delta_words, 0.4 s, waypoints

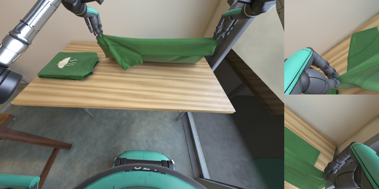R 383 224 528, 1 99 13, 5 -13 99, 0, tips 15 40 125, 22 53 126, 6 54 126, -13 46 122, -27 49 109. L -229 223 563, 0 99 14, -4 14 -99, 0, tips 16 -38 126, 22 -52 126, 9 -52 126, -13 -47 121, -28 -49 109. Base. Head 3 46. Camera 1261, -1 81 58, 100 1 0

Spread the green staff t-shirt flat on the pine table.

R right 1 up 27 away 10 tipaway 1t506544474i497473486m499486492r500500500l500501500 L right 1 up 26 away 9 tipaway 1t506453472i497527486m496514493r500500500l500500500 B500500500
